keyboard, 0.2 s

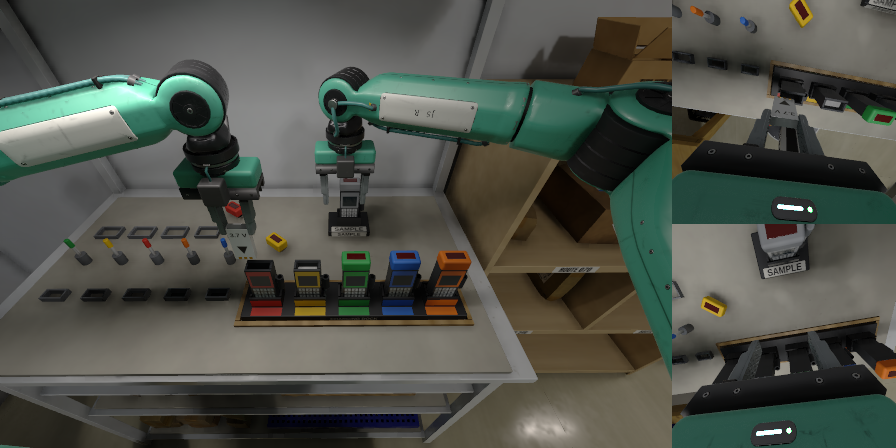R 18 353 469, 1 100 0, 100 -1 1, 67. L -169 317 340, -1 100 -1, 100 1 0, 37. Base. Camera 571, 0 68 74, 100 0 0

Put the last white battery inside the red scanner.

L> d12 f3 x35
